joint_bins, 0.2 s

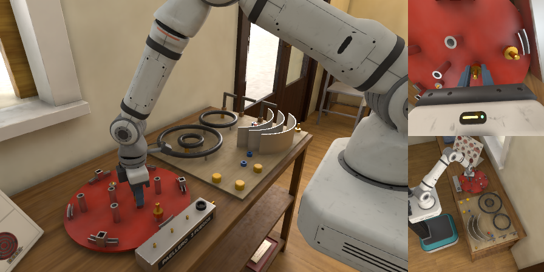R joints -26 56 95 -5 27 148, 575 245 51, 4 -2 -100, -89 46 -5, 24. Torso joints 576. Base. Camera 96 593 535, 52 -72 -46, -81 -59 0

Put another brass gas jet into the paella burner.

128 129 127 126 129 177 91 128 128 128 128
